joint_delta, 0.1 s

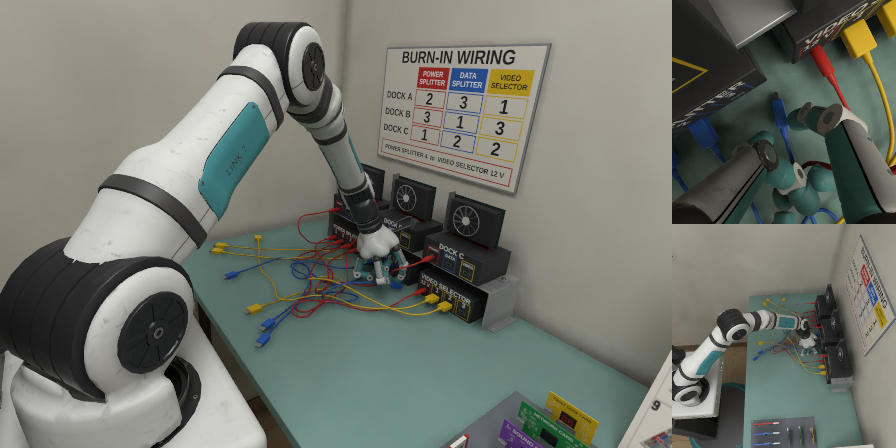R joints -30 47 86 -34 39 -129, 680 256 836, 37 -20 -91, -93 -12 -35, 39, tips 0 28 100, 17 -5 147, 16 22 108, -16 22 108, -17 -6 146. Torso joints 633. Base. Camera 51 -343 1305, 56 75 -36, 81 -58 6

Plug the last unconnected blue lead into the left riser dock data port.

R515475541524422532499t500500500i500500500m500500500r500500500l500500500 B500500500
